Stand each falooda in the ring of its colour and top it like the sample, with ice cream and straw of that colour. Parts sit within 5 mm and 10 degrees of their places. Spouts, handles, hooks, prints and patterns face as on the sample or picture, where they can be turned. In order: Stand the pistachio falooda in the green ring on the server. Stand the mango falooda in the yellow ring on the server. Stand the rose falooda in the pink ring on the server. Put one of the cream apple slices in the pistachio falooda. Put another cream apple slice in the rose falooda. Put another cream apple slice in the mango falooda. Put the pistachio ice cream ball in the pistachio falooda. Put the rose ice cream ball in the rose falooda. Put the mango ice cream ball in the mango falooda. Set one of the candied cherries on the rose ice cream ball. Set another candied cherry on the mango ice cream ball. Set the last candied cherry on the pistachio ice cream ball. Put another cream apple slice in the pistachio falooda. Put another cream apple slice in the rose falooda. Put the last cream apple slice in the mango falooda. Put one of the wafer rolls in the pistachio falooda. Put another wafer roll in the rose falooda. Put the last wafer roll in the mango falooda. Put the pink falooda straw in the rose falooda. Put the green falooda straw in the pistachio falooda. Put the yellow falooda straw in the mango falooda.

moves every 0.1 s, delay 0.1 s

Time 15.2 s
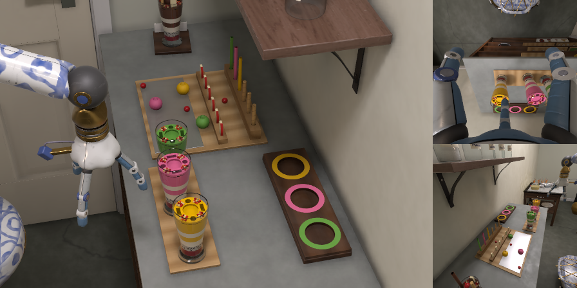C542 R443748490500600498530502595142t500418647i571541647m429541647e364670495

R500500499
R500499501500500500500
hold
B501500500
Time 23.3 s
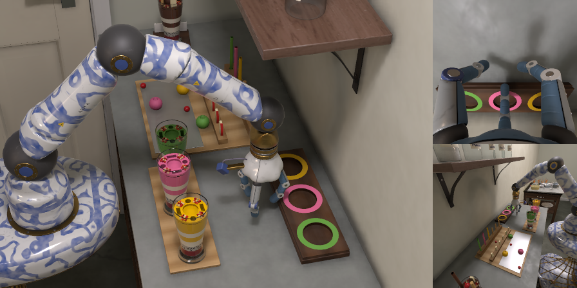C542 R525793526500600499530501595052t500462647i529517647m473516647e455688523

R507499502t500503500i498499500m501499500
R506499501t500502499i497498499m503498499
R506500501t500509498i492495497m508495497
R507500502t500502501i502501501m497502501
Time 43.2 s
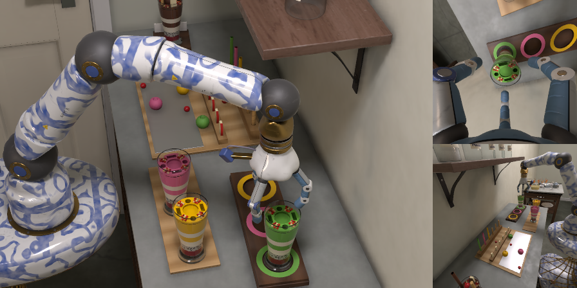C542 R526753487501600499558500582088t500448646i545527646m455526646e447683510

R446493508501509500500
R444500510500509501500
R445505511500509501500
R452511509500507501500
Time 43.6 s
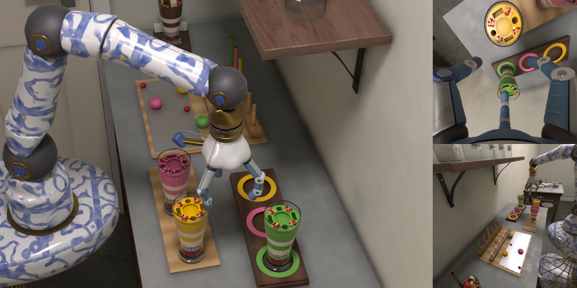C542 R501749491502600499569500573088t500448646i545527646m455526646e426673515

R459515507500505502500
R474518505500503502500
R489518503
R497512501
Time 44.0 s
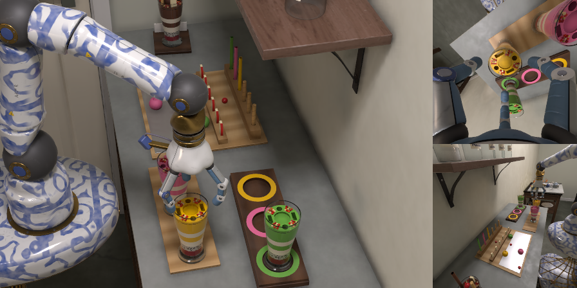C542 R486756494501600499573500568088t500448646i545527646m455526646e412670518

R499505500
hold
hold
hold
R500508500500501500500t500501500i499499500m501500500
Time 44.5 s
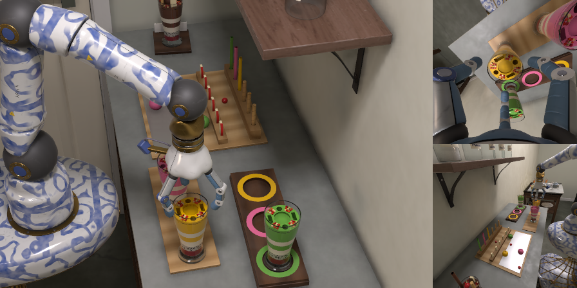C542 R486758494500600499573500568088t500448646i545527646m455526646e412670518

R500516500t500507500i492495500m508495500
R500519500t500503500i498498500m502499500
R499517500t500505500i495497500m505497500
R499515500t500500501i501500500m499500500
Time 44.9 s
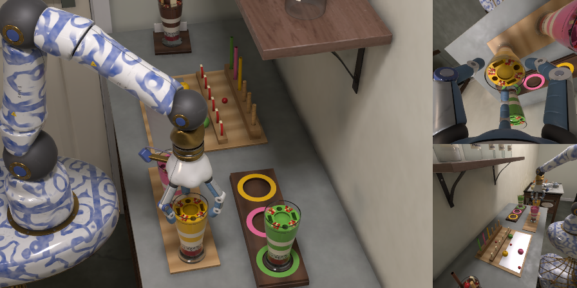C542 R486765494500600499574500567079t500452646i541524646m459524646e414670518

R500512500
R500507500i501500500
hold
R500500500
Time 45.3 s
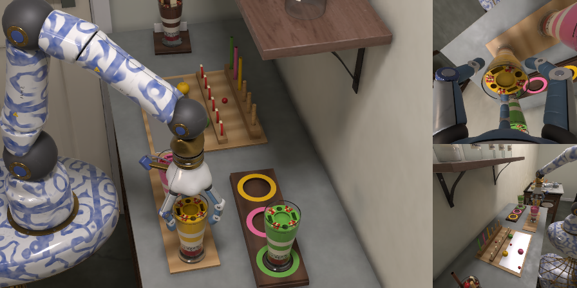C542 R486769494500600499574500567079t500453647i541524646m459523646e416670517

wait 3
Rt500505499i496498500m504498500
hold
Rt500505500i496498500m504498500
Rt500505500i496498500m504498500
Ri496498500m504498500
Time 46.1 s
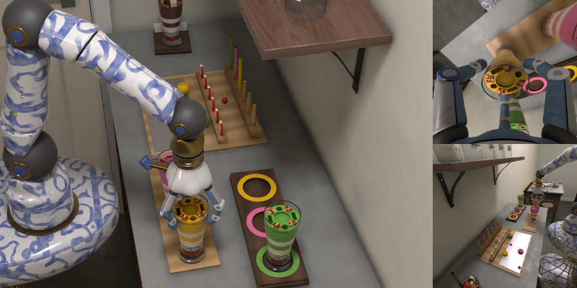C542 R486769494500600499574500567072t500457646i539522646m462522646e416670517

Rt500505500i496498500m504498500
Rt500501500i499500500m501500500
Rt500509498i488493497m512493497
Rt500518495i476486492m523486492
Rt500525492i469482487m531482487
Rt500524492
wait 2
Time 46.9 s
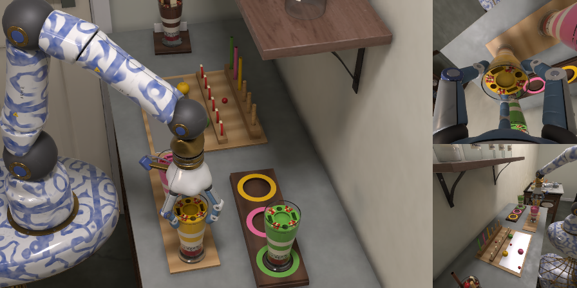C542 R486769494500600499574500567062t500462646i535520646m465520646e416670517

R500493500
R501488501
R505485507
R511483515
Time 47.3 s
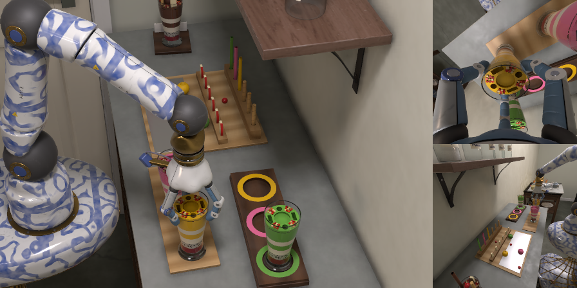C542 R486766494500600499574500567062t500462646i535520646m465520646e415670517

R519481526500501500500
R526480536501502500500
R532484543501502500500
R536490547500503500500
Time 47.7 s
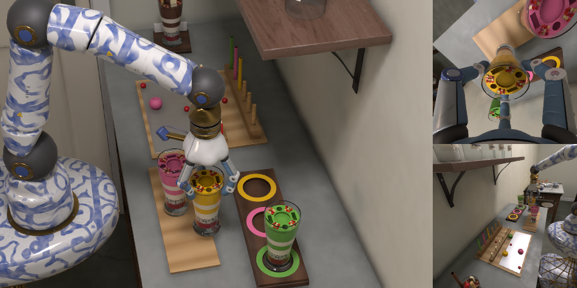C542 R496758507500600499575500566062t500462646i535520646m465520646e418671519

R537497548500503500500
R538501547501502499500
R538504544501502499500
R535505541500502499500
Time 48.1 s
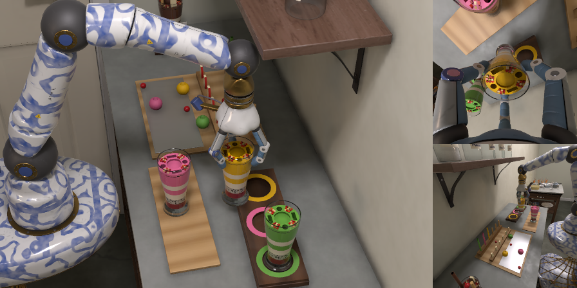C542 R510758525500600499577501563062t500462646i535520646m465520646e432674522

R527505532
R519505522501501499500
R510507510
R504509503
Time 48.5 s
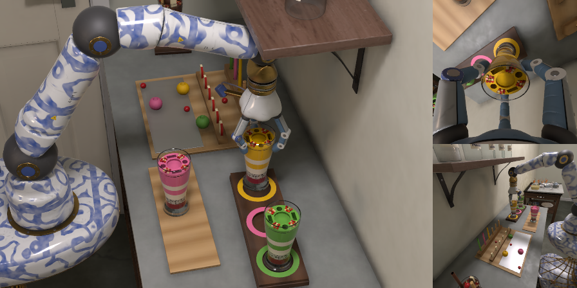C542 R523761540500600499579501561062t500462646i535520646m465520646e444681526

R500506500
hold
R499499499
Rm531484488
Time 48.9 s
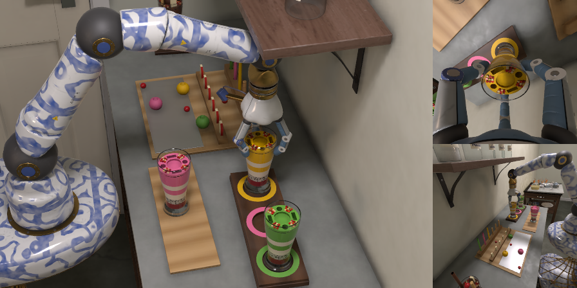C542 R524764541500600500579500561062t500462646i535520646m465520646e446682527

hold
R500498500
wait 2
R499500500
R499502500500499500500i469484487m530484488
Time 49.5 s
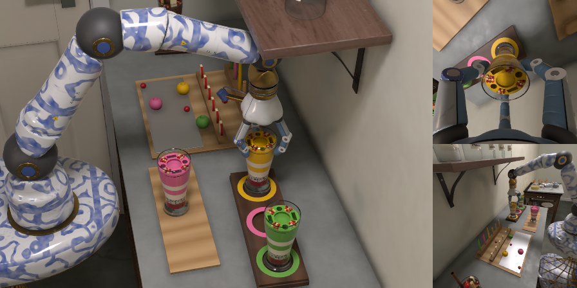C542 R524764541501600500579500561062t500462646i535520646m465520646e446682527

R499503500
R500503500
R500504500
R500505500
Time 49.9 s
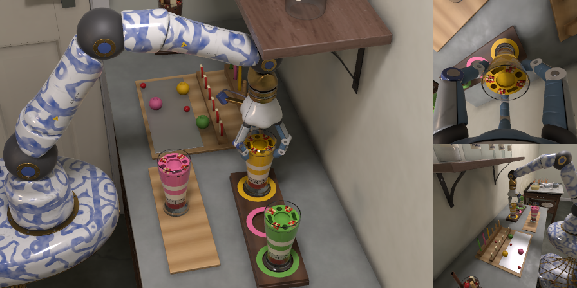C542 R524766541500600500579500562062t500462646i535520646m465520646e446682527

hold
R499499499
hold
hold
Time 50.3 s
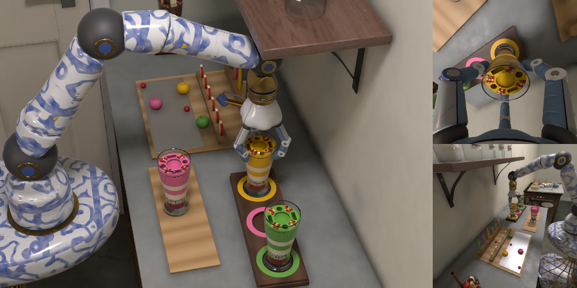C542 R524768541501600500579500562062t500463646i535520646m465520646e446682527

R500501500t500517495i476487492m523487492
Rt500506499i492496499m508496499
Rt500499500i501500500m499500500
Rt500499500i501501500m499501500
Rt500498500i501501500m499501500
Rt500498500i501501500m499501500
Rt500493500i504502500m496502500
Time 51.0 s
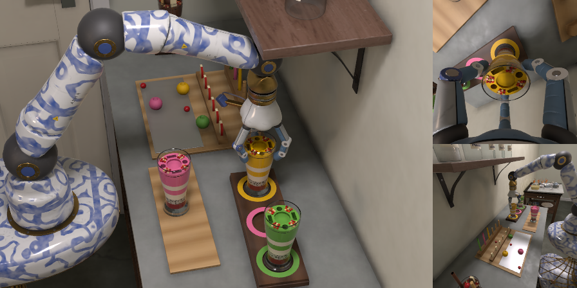C542 R524768541501600500579500562068t500460646i537521646m463521646e446682527

Rt500488500i510506500m490505500
Ri508505500m492504500
Ri505503500
hold
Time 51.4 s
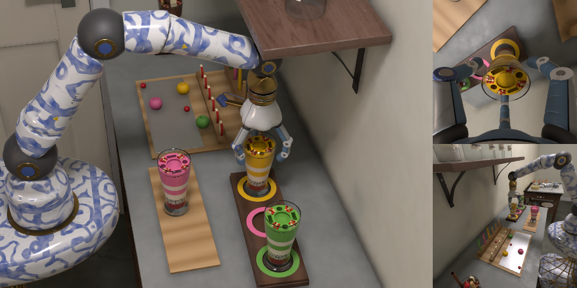C542 R524768541500600500579500562087t500449646i545526647m456525646e446682527

hold
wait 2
R500491500
R500481500
R500478500
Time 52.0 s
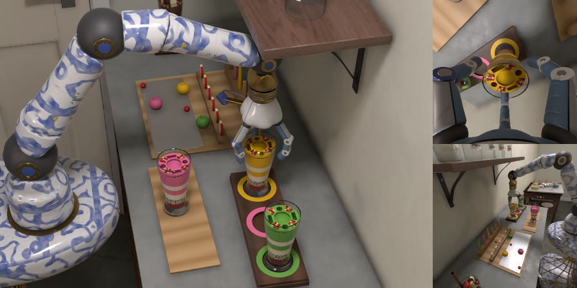C542 R524765541501600500579500562088t500448646i545526647m455526646e446682527

R499480500500500499500
R493484498500500496500
R485487496501500494500
R473486494
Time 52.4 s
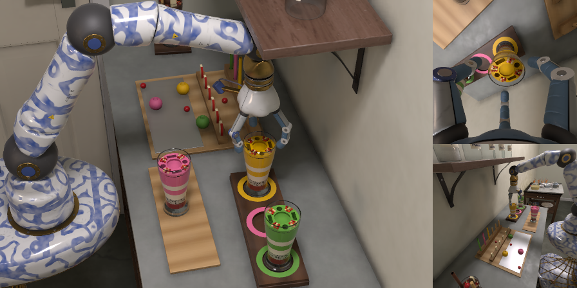C542 R522758540503600500579498562088t500448646i545526647m455526646e442679526

R462484492501501499500
R453483488500502501500
R449484484499502502500
R447490482499502504500
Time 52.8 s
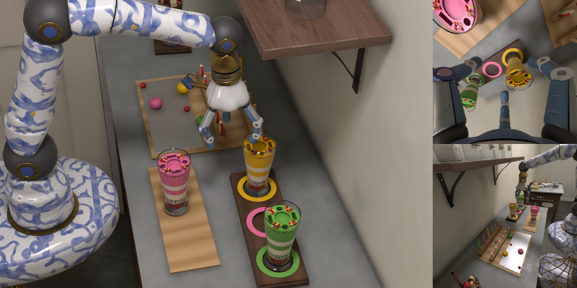C542 R504750536507600501580494560088t500448646i545526647m455526646e424672524

R446497482499502505500
R450507485499501504500
R457515489499501503500
R473519493500501503500
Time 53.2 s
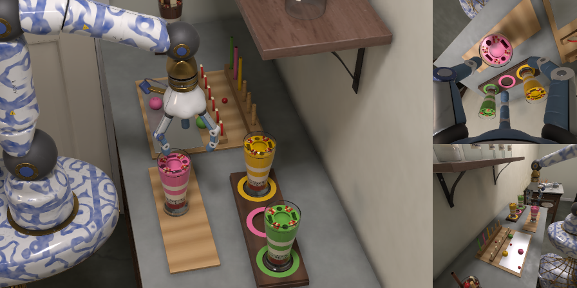C542 R482751529503600500581498559088t500448646i545526647m455526646e403669522

R488519497
R496513499
R499505500
R500501500
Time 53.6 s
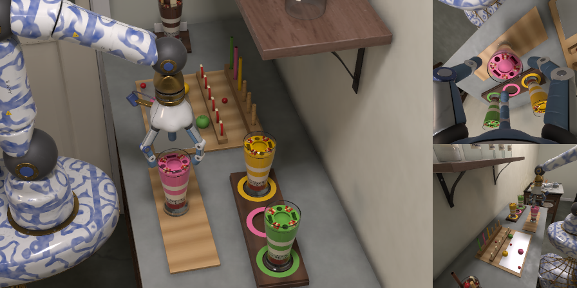C542 R476758528501600500581499558088t500448646i545526647m455526646e399669522

hold
hold
hold
R500505500t500501500i499499500m502499500
R500511500499500500500t500506500i493496500m508496500
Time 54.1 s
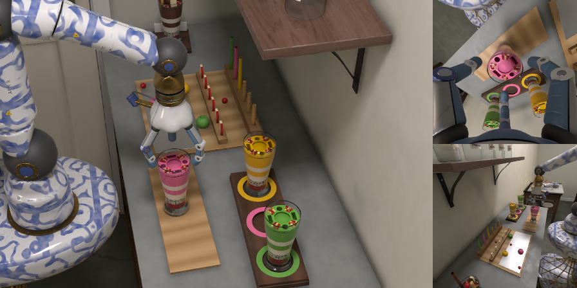C542 R476758528501600500581499558088t500448646i545526647m455526646e399669522

R500513500t500503500i498499500m502499500
R500512500t500505500i494497500m506497500
R500510500t500499500i501500500m499501500
R500508500t500499500
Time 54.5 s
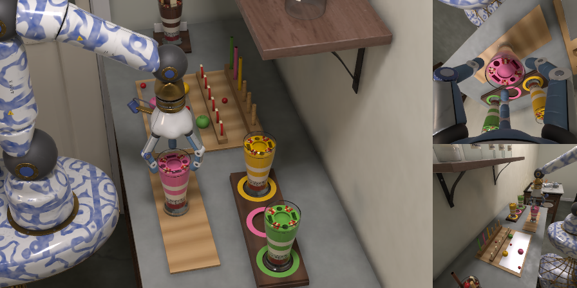C542 R477763528501600499581500558080t500452646i541524647m459524646e401669522

R500505500i502501500
hold
hold
hold
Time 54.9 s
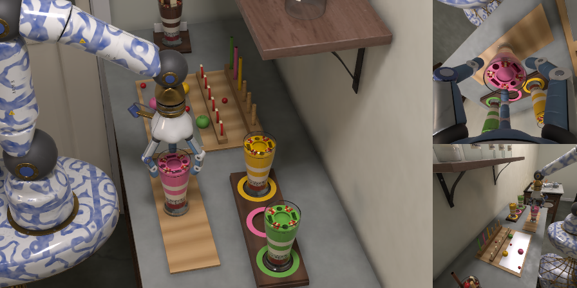C542 R477765528501600499581500558081t500451646i542524647m458524646e402669522

Rt500505500i496498500m504497500
hold
Rt500505500i496498500
Rt500505500i496497500m504498500
Rt500505500i496497500m504498500
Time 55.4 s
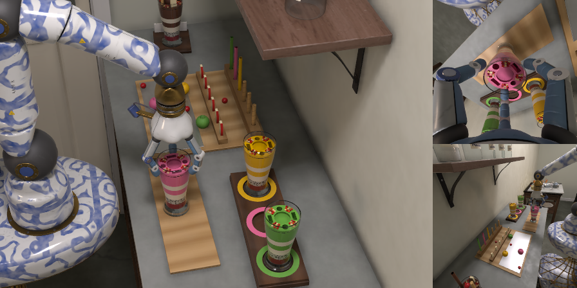C542 R477765528501600499581500558072t500456646i539522647m462522646e402669522

Rt500505500i496497500m504498500
Ri495497499m505497500
Rt500513497i483490495m517490496
Rt500522494i472484490m528484490
Rt500525492i469482487m531482487
hold
Ri470483488
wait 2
R500493500
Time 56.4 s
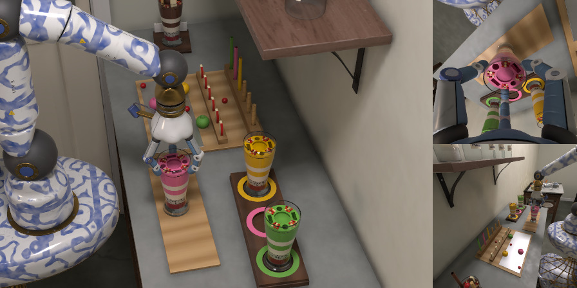C542 R477766528501600499581500558065t500460646i535520646m465521646e402669522

R501486500500499500500
R506477498500496500500
R512471495500492500500
R520474492500484500500
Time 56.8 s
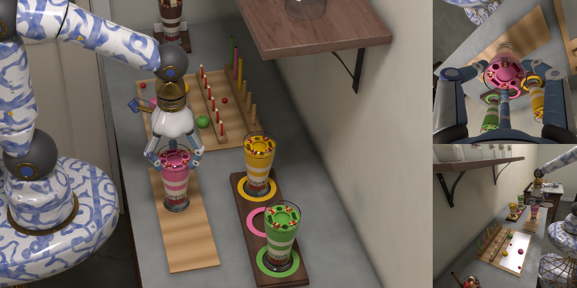C542 R477762528501600499581500559065t500460646i535520646m465521646e401669522

R526480490500477500500
R530487490500472500500
R532492490500470500500
R533497491500469500500
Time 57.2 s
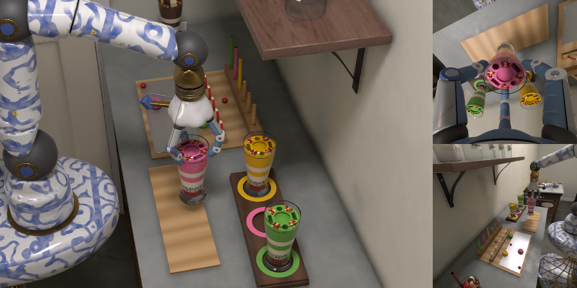C542 R488752524500600499557501582065t500460646i535520646m465521646e409669522

R533500491500469499500
R532503492500470499500
R532504493500469499500
R532504493500469499500
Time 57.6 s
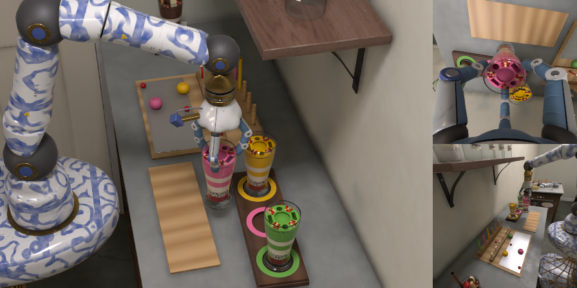C542 R503752519500600499513501599065t500460646i535520646m465521646e423672521

R532504492500470499500
R534505491500471499500
R535506492500474499500i470484488m529481488
R531506493500483499500
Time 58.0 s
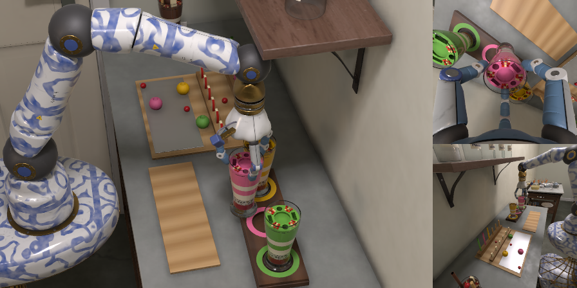C542 R517755516500600499468501595065t500460646i535520646m465521646e437677520

R523506494500491499500
R513508497
R505509499
R500505500
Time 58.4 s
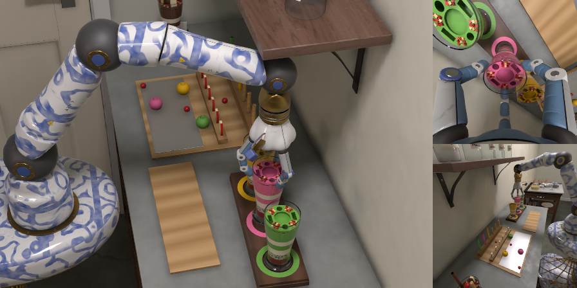C542 R528759513500600499452501587065t500460646i535520646m464520646e447682518

R499501500
hold
hold
hold
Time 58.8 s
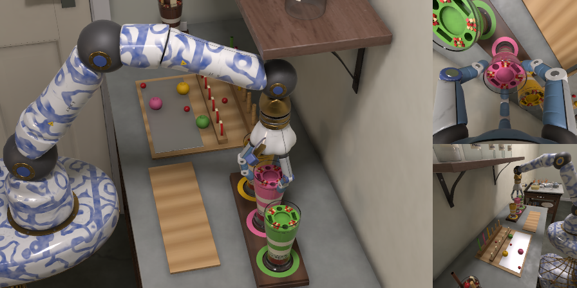C542 R528761513501600499452501588065t500460646i535520646m464520646e447683518

R499500500
R499502500499499500500
R499503500
R500503500500500500500
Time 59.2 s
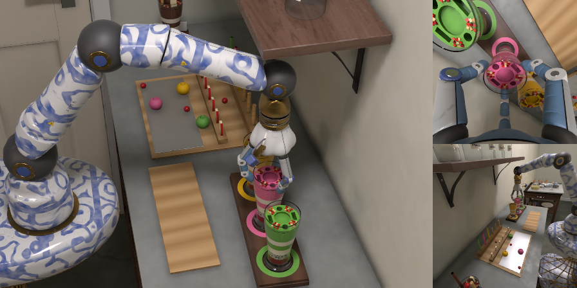C542 R528762513501600498451502587065t500460646i535520646m464520646e447683518

R500504500
R500505500
Ri471483488m530482487
R499500500
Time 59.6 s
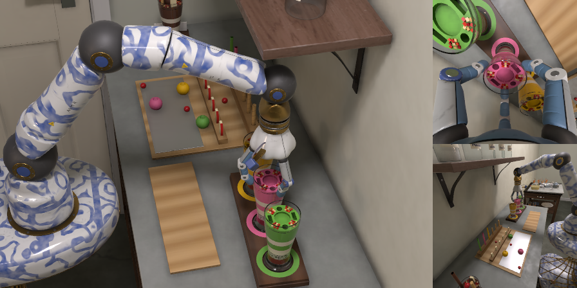C542 R528764513501600499451502587065t500460646i535520646m464520646e448683518

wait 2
R500501500t500518495i477487493m523486492
Rt500506499i492495499m508495499
Rt500499500i500501500m499500500
Rt500499500i501501500m499501500
Rt500499500i501501500m499501500
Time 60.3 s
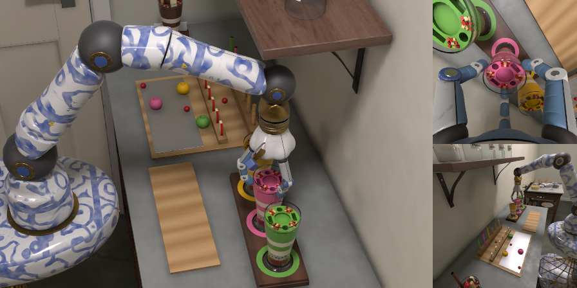C542 R528764513501600499451502587068t500458646i536521647m463521646e448683518

Rt500499500i502501500m499501500
Rt500495500i505503500m495503500
Rt500489500i509505500m492505500
hold
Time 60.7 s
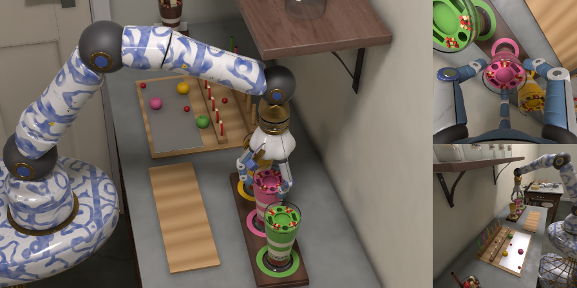C542 R528764513501600499451502587075t500454646i539523647m460522646e448683518

Rt500495500i505503500
hold
hold
R500499500
R500493500
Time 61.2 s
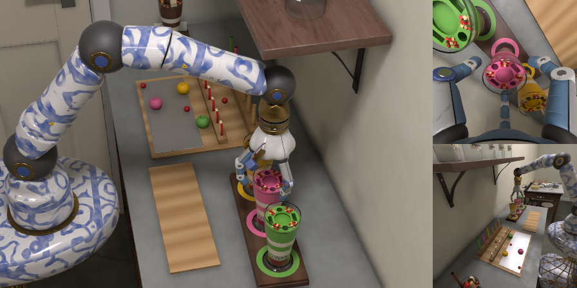C542 R528764513501600499451502587089t500447646i545526647m455526646e448683518

R500487500
R500486500
R499489500
R500494500
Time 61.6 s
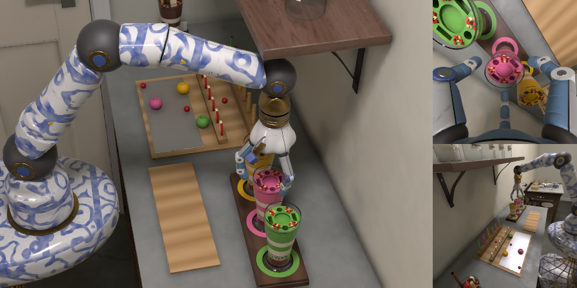C542 R528760513501600499451502587089t500447646i546526647m455526646e447683518

R500498500
hold
hold
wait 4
R499497500501500497500t500506500i495497500m505497500
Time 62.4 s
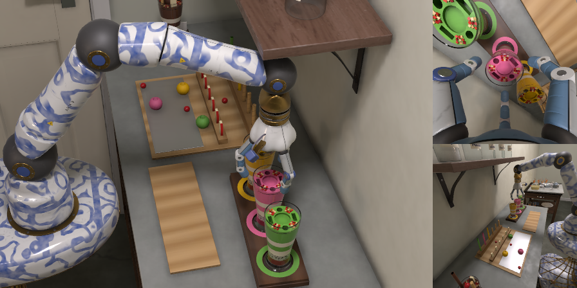C542 R528759513501600499451502587089t500447646i546526647m455526646e447682518

R498494502501500494500t500512500i490495500m510494500
R494490508502499489500t500512500i490494500m511494500
R489488518503497486500t500512500i490494500m510494500
R481486530502493489500t500512500i490494500m510494500
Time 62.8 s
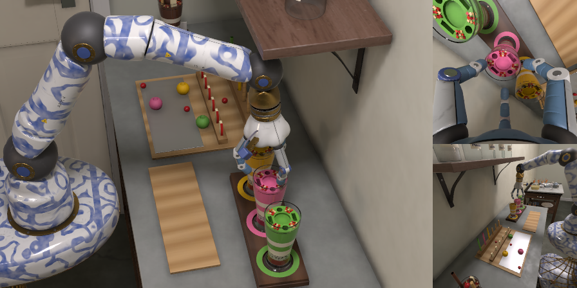C542 R526756516513599501451505587068t500458647i537521647m464521646e440679518

R477487541499488493500t500512500i489494500m510494500
R476492548497482496500t500512500i489494500m510494500
R475498552496477499500t500512500i489494500m510494500
R477506554495474500500t500512500i489494500m510494500
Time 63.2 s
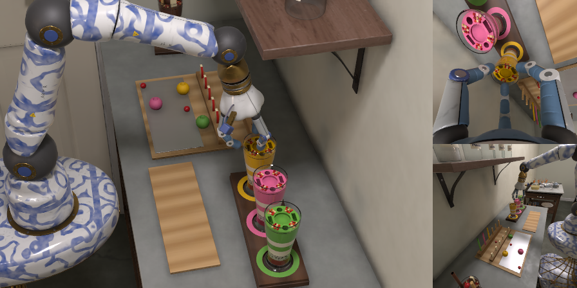C542 R517751535523597503434513574041t500473647i525515647m475514647e425672522

R480514553494473501500t500511500i489494500m511494500
R483520553494473502500t500505500i495497500m506497500
R487523553495473502500t500504500i495497500m505497500
R490523553496473501500t500502499i497498498m503498498
